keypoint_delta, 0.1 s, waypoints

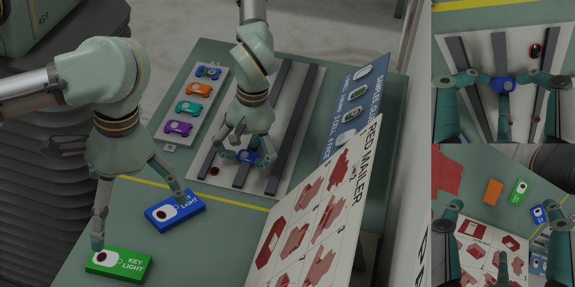R -119 726 687, 0 100 0, 36 0 93, 142, tips 0 -82 147, 71 41 147, -71 41 147. L 83 940 1022, 0 100 0, -99 0 -14, 48, tips 0 32 133, 28 -16 133, -28 -16 133. Camera 946, 1 66 75, 100 -2 0

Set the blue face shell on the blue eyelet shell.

R500500500499499500499500500 L500506500500500500500500499t500499500i500500500m501500500
